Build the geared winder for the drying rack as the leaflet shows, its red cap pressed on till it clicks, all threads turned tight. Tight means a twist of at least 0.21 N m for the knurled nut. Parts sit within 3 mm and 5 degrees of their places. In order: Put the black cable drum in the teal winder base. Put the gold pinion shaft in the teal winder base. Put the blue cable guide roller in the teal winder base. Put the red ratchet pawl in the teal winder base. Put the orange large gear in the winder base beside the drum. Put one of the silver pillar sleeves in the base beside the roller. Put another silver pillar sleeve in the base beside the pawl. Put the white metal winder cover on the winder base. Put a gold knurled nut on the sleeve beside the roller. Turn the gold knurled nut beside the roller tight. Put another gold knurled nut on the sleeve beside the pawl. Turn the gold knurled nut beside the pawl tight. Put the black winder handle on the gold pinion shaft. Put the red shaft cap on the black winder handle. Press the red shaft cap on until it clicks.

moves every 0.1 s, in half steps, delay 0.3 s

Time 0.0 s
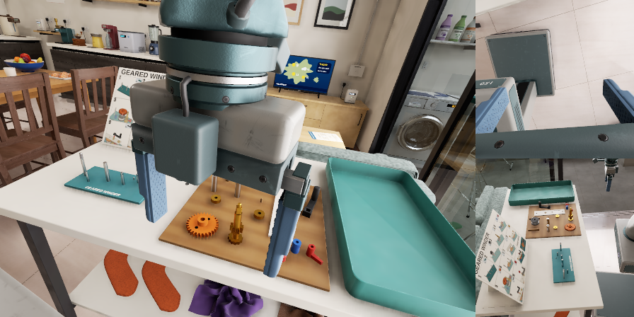C527 R495542287500600500591500458110e420443263

hold
R503504512500504500500
R507510530500508500500
R512518560500514500500
R518526585500520500500
R524534604500524500500
R527538613500528500460
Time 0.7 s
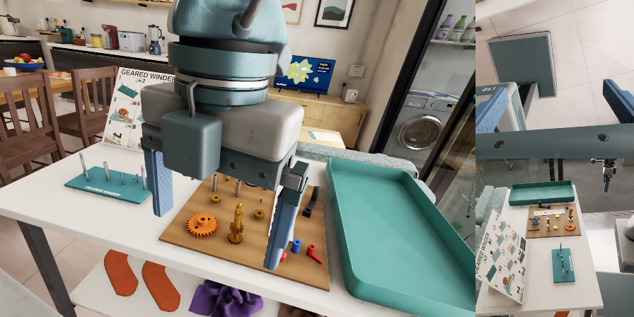C527 R496543291500600500589500455110e421443266

R527538616500528500500
R525536615500528500500
R526538618501528498500
R526538618501530498500
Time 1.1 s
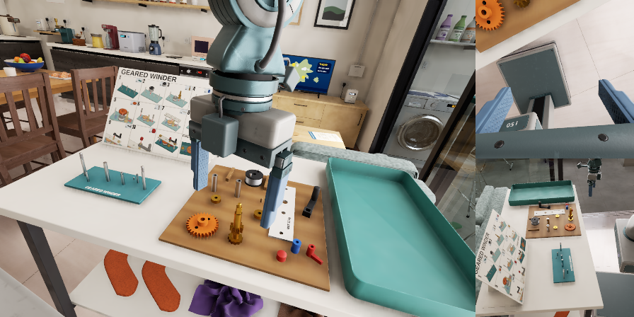C527 R501550312500600499579500439085e430444281

R526540618503530500500
R525540615503528500500
R527540616501528498500
R527538616500528500500
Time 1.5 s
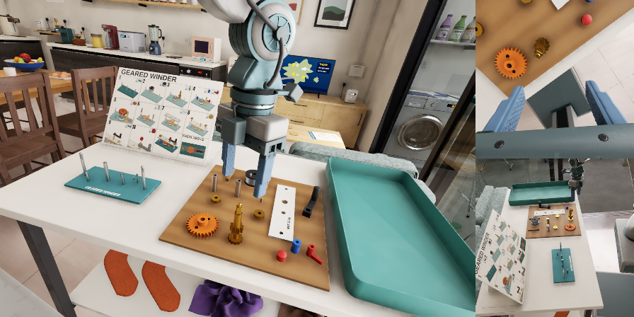C527 R505558336500600499565499424070e439449301

R527540616500528500500e524564591
R527542613501528498500e522570587
R527542613501528498500
R527542613501528498500
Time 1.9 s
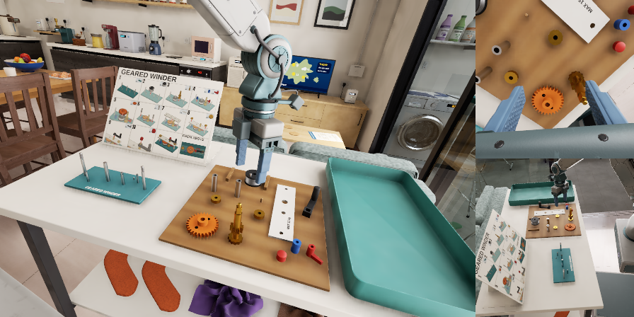C527 R511567360499600499549500413070e446459320

R525542605501526498500
R521540594503524500500
R519534580502520501500
R517532566500516500500
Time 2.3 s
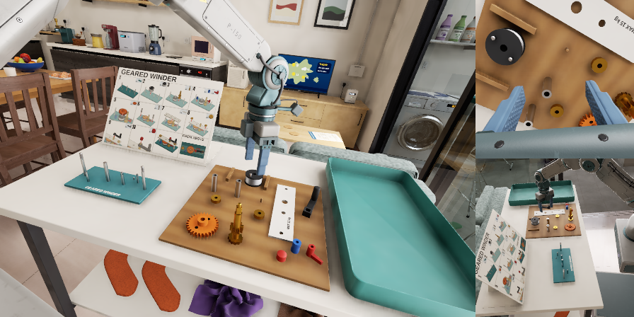C527 R516576384500600499530499405070e451475337

R512528550501512498500
R507524533501508498500
R503514515
R504508505
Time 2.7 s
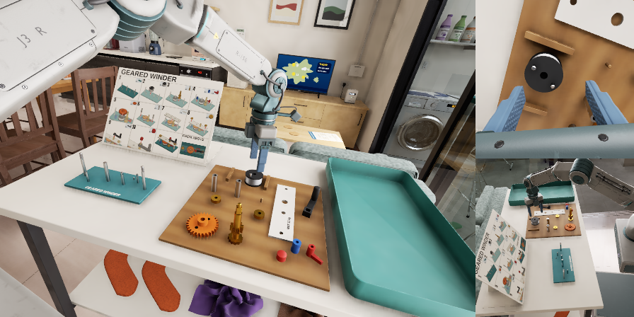C527 R519583400499600499517499401070e456490347

hold
hold
R498502499
R495518496
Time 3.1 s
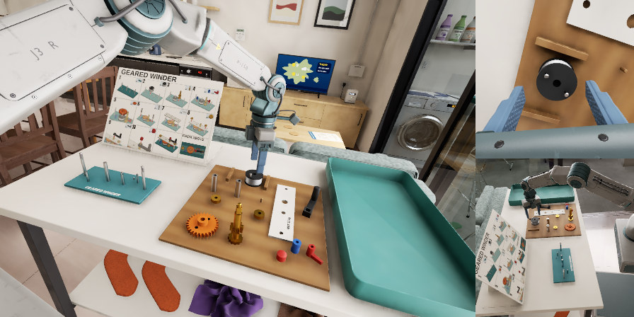C527 R520586403500600499514500401070e457496349

R494536495
R495550496
R498552499
R500542500502502501500
R500530500
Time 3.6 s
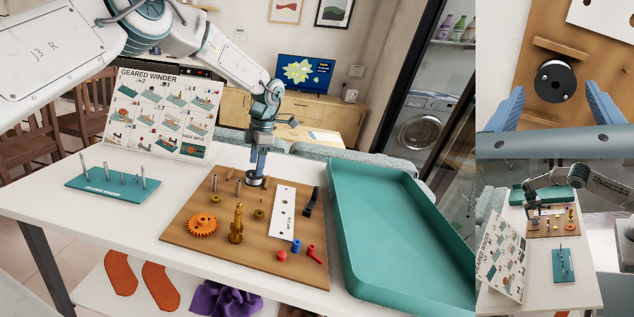C527 R519590402500600500515500401070e457497350

R500514500
hold
hold
R500500500500500500475
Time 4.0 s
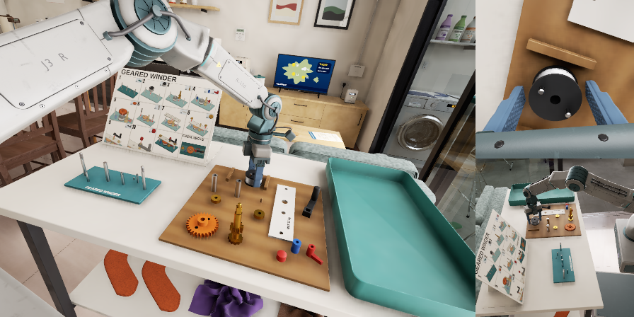C527 R519599402499600500514500401070e459500351

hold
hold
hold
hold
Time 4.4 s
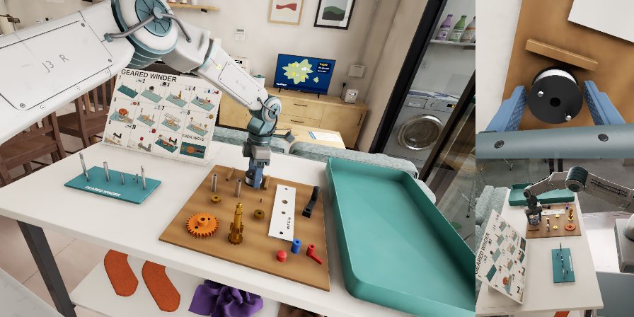C527 R519599402499600500514500401055e459501351

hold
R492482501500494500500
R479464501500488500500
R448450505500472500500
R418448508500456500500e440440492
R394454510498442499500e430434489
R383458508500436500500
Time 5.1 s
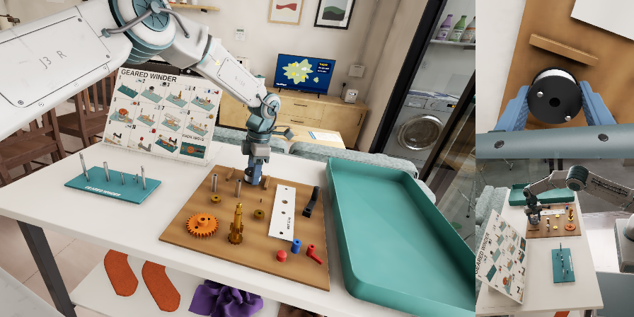C527 R517596402499600500518500402056e457498351

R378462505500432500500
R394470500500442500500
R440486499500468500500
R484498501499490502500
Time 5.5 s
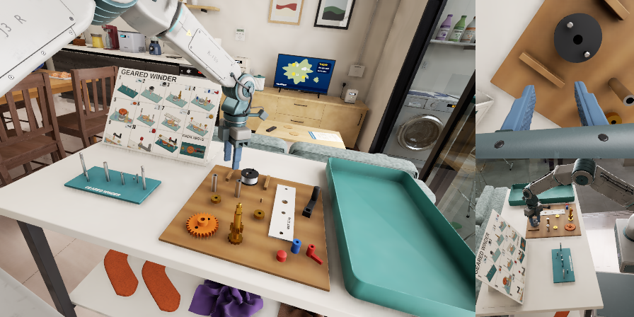C527 R497586404500600500553500415045e445484348

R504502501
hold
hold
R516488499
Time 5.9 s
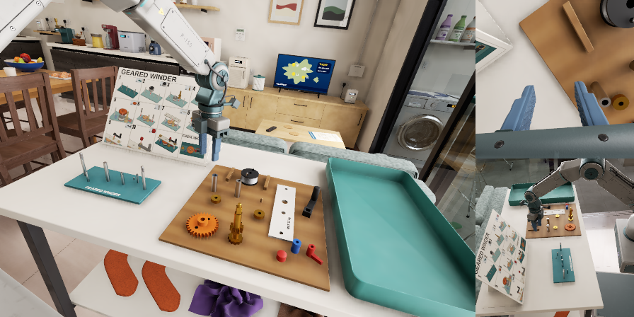C527 R483583404500600500574500432045e438477344

R536476500500502500525
R568478497500504500500
R592492498500504500500
R604510499500504500500
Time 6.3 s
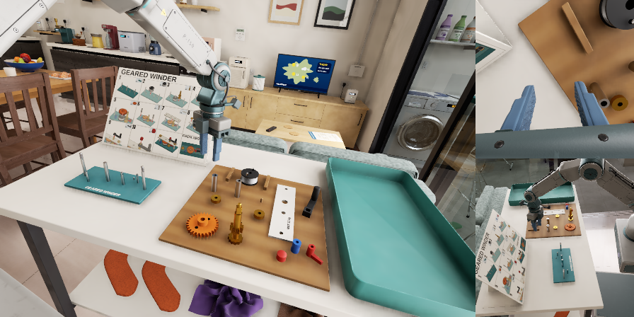C527 R484582404499600500573501432045e439477344

R597518499500504500500
R580522498500506500500
R564524499
R544526498
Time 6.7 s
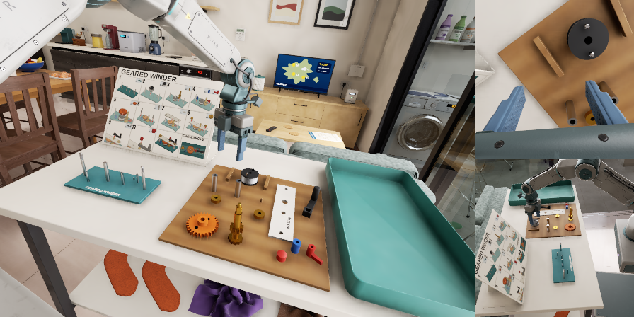C527 R501580404499600500572500430070e448482345

R526524499
R510516500
hold
hold
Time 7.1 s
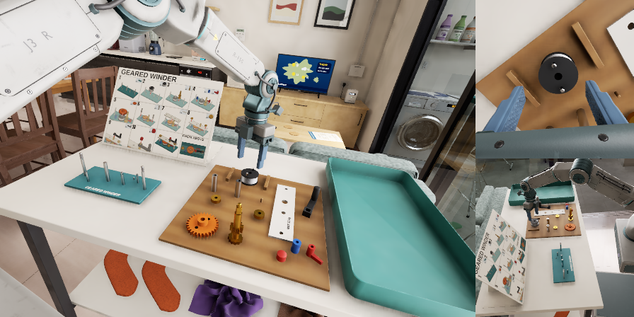C527 R515585404499600500570501428070e458491346

hold
R498496499501478498500
R498492499501452498500
R498492499500426500500
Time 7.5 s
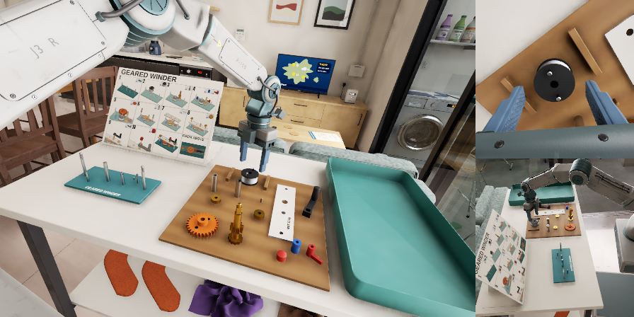C527 R516587404499600500570501428070e459493347

R498496499500408500500
R498498499500400500500
R497498498500402500500
R498502499500410500500
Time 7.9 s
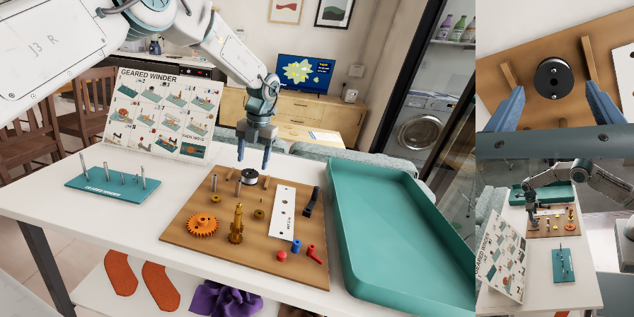C527 R516586404500600500592500460070e460491345

R497504500500422500500e508498493
R498504499500442500500
R497504500500460500500
R500504500500480500500
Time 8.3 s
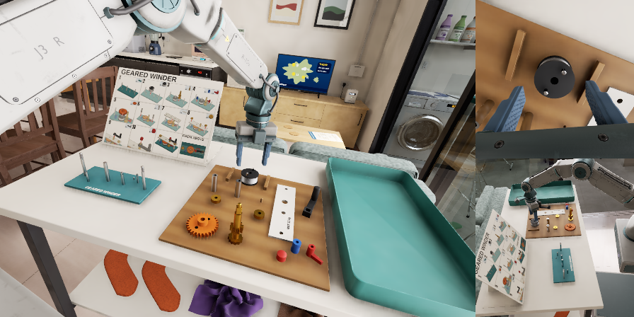C527 R516586403500600500597500526070e464490342

hold
hold
hold
R500518500
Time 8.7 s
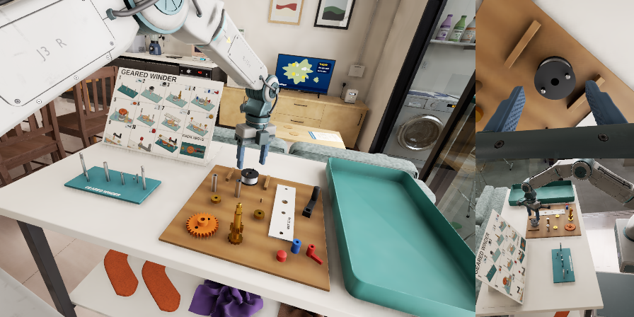C527 R515587403500600500587500549070e465490341

R500538500
R500550500
R501548498
R501538498
R500530500
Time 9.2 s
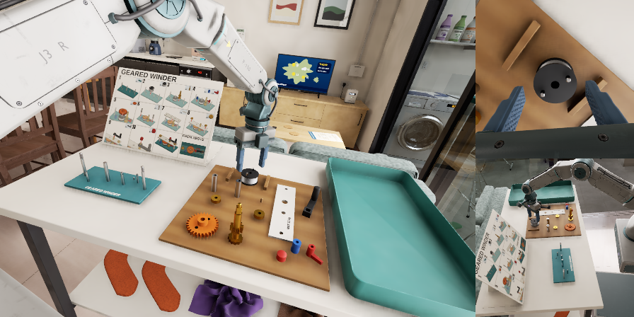C527 R515590403500600500587500548070e466492342

hold
R500504500
hold
R500500500500500500475
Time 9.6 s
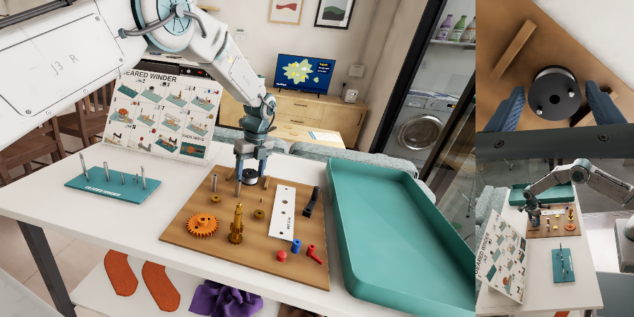C527 R515599403499600500588500548070e467496343

R500500500
hold
hold
hold
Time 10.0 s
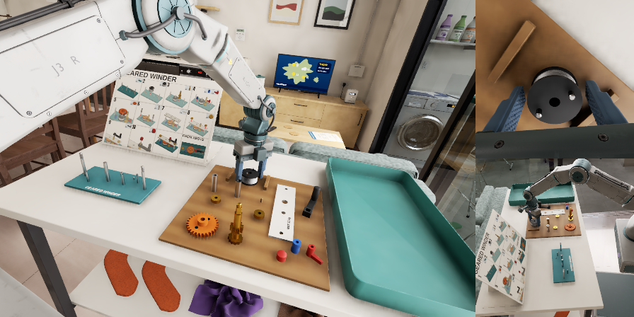C527 R515599403500600500588500548060e468496344

hold
R492482501500502500500
R478464503500506500500
R450450507501516498500
R421450508500526500500
R397452509500534500500
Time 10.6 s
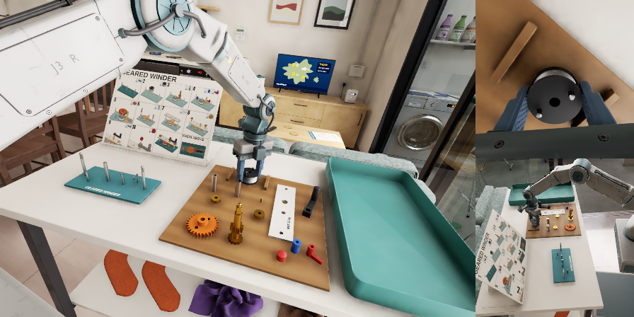C527 R514597403499600500588500547056e467495343

R387456507499538502500
R380462502499540502500
R380466499500540500500
R378470495500540500500
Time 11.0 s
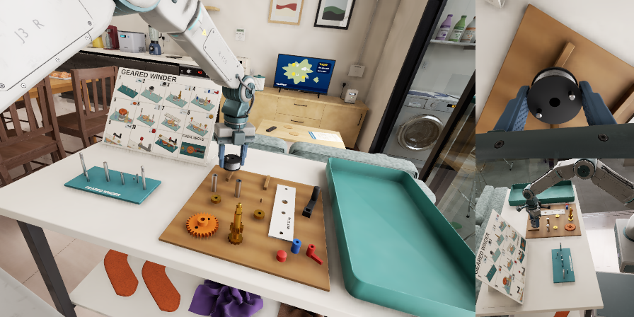C527 R497587405500600501596500529056e456484342

R379472490500540500500
R378476485499542502500e416462481
R379480483499542502500
R379482478499542502500
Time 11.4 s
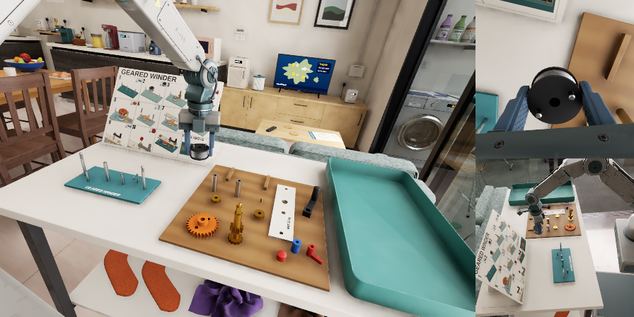C527 R472581404500600501600500501056e440473340

R379484473498542499500
R382486470500542500500
R384490467500540500500
R398496465499536502500
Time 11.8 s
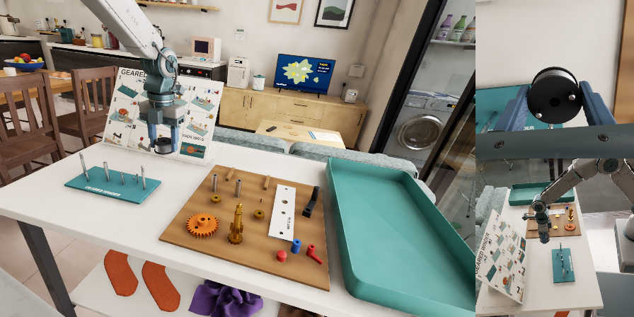C527 R447577400500600500596500471056e423466335

R410502466499532502500
R426508471500528500500
R440512477500522500500
R458516483500514500500
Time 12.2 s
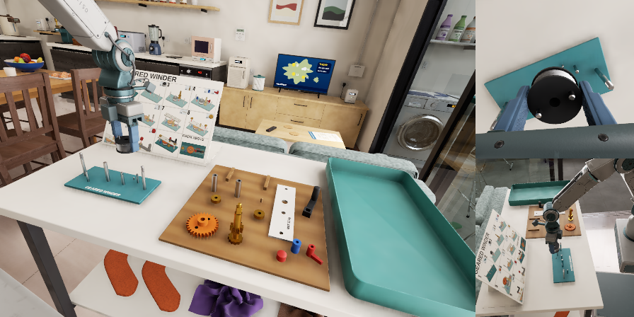C527 R425575393500600500584500446056e410460328

R476518489500508500500
R491512496500504500500
R498504499
R500500500
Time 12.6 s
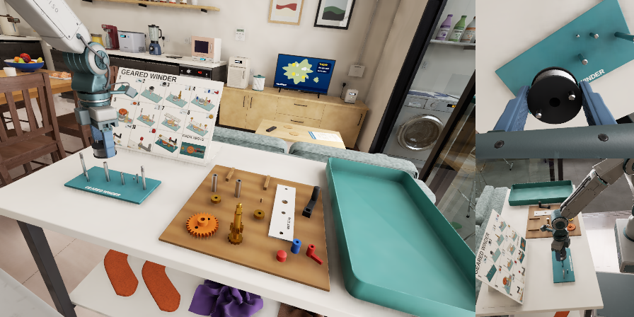C527 R413578388501600500576500435056e404459324

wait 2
R501502498
R502504497
R502506497
R501506498
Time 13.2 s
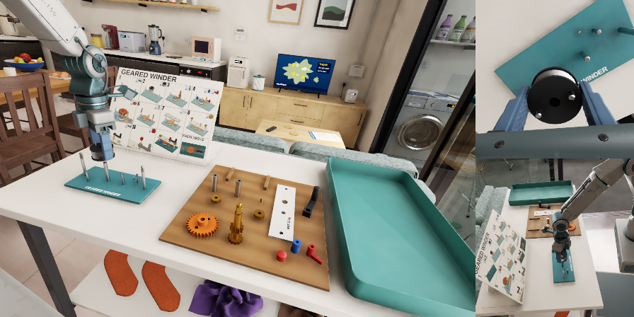C527 R413579388500600500575500434056e403459325

R501508498
R501508498
R502508497
R501506498
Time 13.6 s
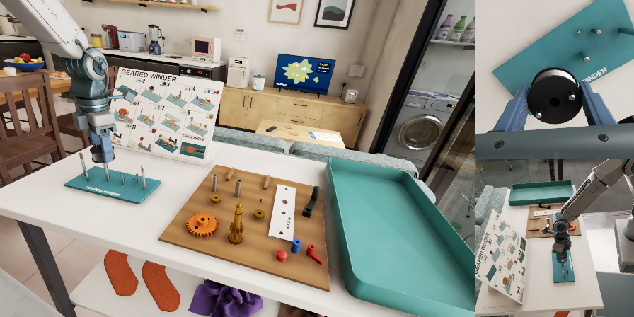C527 R413581388500600500575500434056e403460325

R501506498
R500506500
R500508500
R500508500
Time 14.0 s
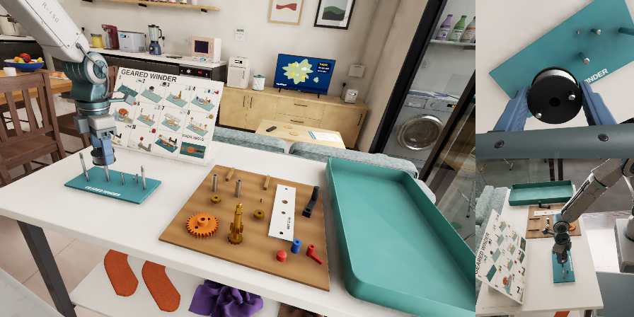C527 R413582387500600500575500434056e403460326

R500508500
R500506500
hold
hold
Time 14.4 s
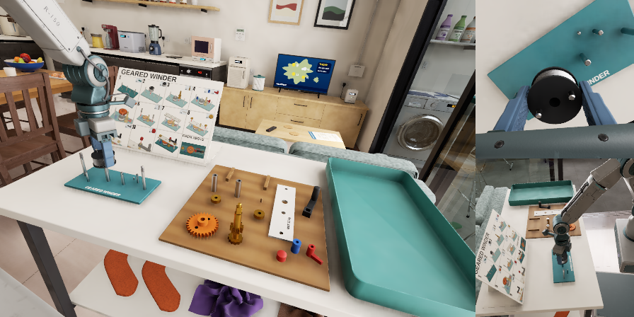C527 R413584387500600500575500434056e403461327

hold
R500514500
R500528500
R500540500
R500542500
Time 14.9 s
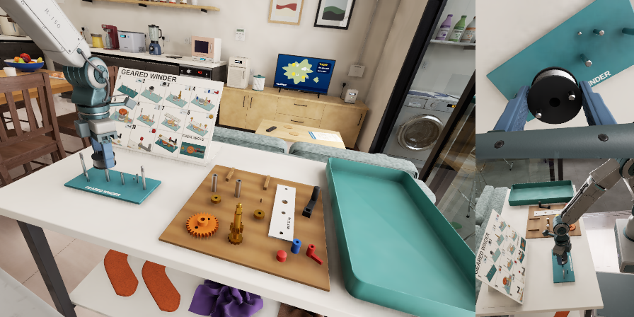C527 R413585387500600500575500434056e403462328

R500540500
R500534500
R500526500
R500518500
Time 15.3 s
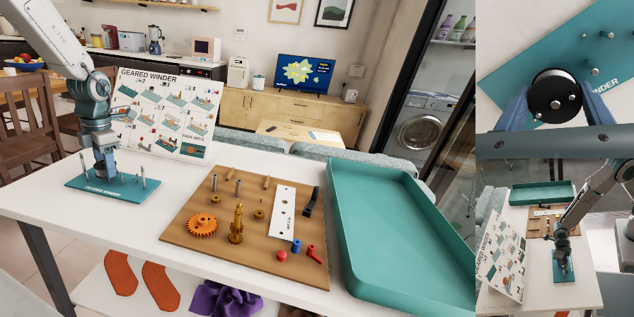C527 R413593387500600500575500434056e403465332

R500510500
hold
hold
R500500500
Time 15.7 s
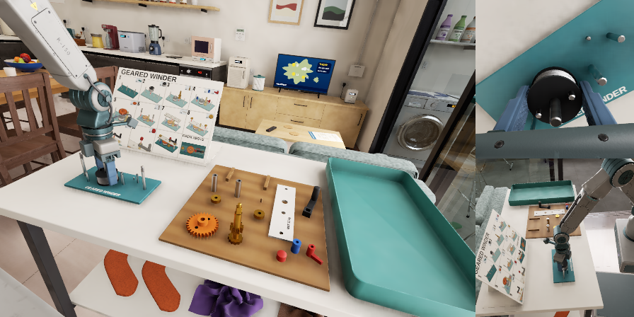C527 R413598387500600500575500434056e403468336

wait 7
R500500500500500500510
R500500500500500500507
hold
hold
R500494500
R500472500
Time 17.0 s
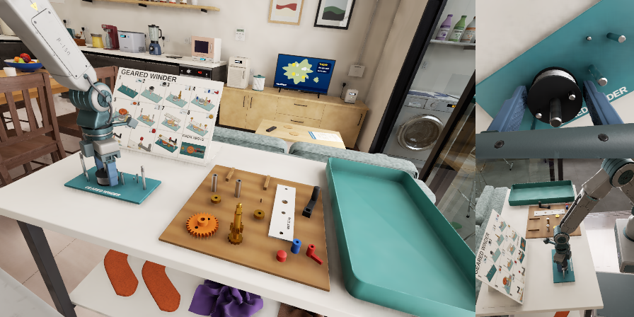C527 R413598387500600500575500434063e403468336

R503446500
R509426494
R521420489
R553424473
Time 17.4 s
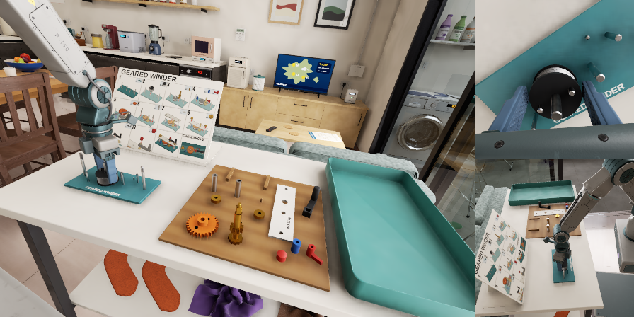C527 R413595387500600500575500434063e403467335

R583434458
R604448446
R612460442499500502468
R616470440
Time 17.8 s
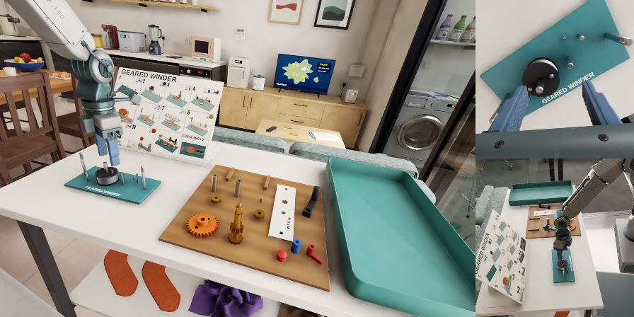C527 R421579384501600500575500434063e406459324

R618476442
R616482440
R618484442
R619488440
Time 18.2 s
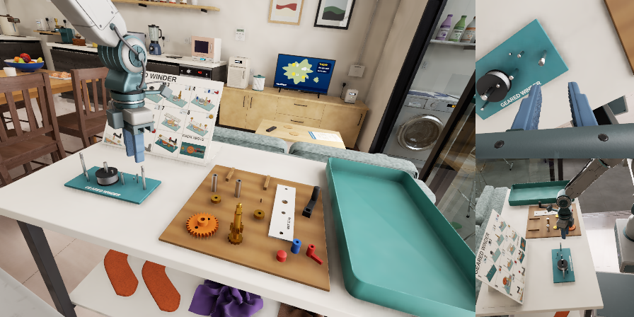C527 R444571372499600500575501434031e417452314

R619490440
R619494440
R616496440e540508508
R610500445
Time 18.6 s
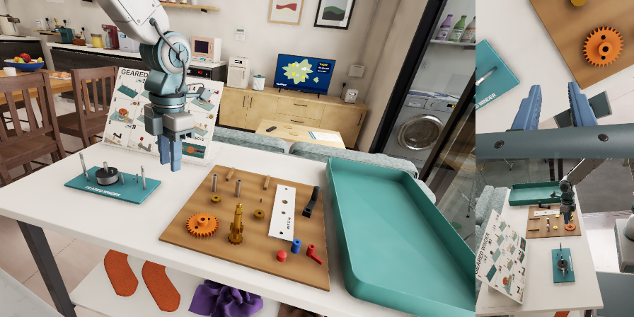C527 R469568360499600500575500434031e426450310

R598504451
R584508459
R567510465
R545514477
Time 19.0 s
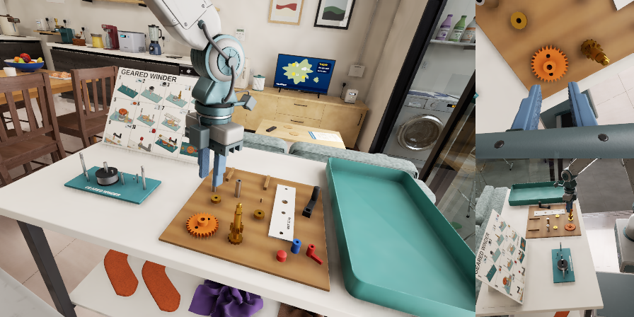C527 R492567349499600500575500434031e435452310

R528514486
R512510494
R504504498
hold
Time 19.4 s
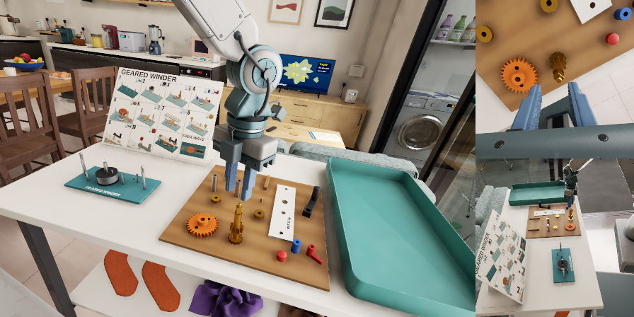C527 R505570342499600500575500434031e443454312

hold
R499516502
R499534502
R499550502
R499556502
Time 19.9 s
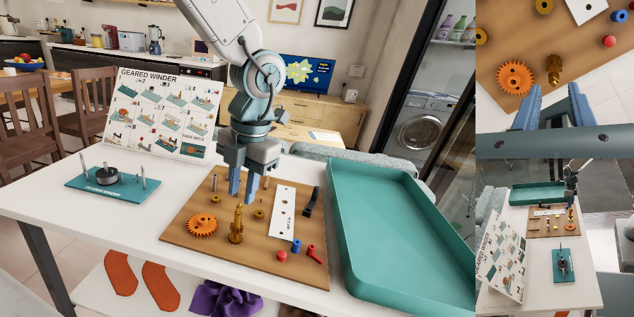C527 R506571342500600500575500434031e445455313

R500554500
R500546500
R500534500
R500524500
